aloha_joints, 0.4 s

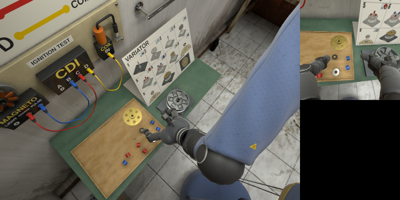R joints 120 11 -121 126 -74 -20 -58, 704 -27 120, 57 -14 -81, -18 -98 4, 100, tips 0 -70 177, 15 40 178, -15 66 178. Torso joints 580. Base. Camera 643 141 750, 22 -32 -92, -77 -64 4
[2.090, 0.192, -2.119, 2.201, -1.293, -0.347, -1.017, 0.66, 0.000, -0.070, 0.177, 0.015, 0.040, 0.178, -0.015, 0.066, 0.178, 0.580, 0.000, 0.000, 0.000]

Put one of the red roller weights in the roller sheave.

[2.042, -0.042, -2.070, 1.878, -1.334, 0.037, -0.933, 0.60, 0.000, -0.065, 0.177, 0.015, 0.026, 0.178, -0.015, 0.066, 0.178, 0.580, 0.000, 0.000, 0.000]
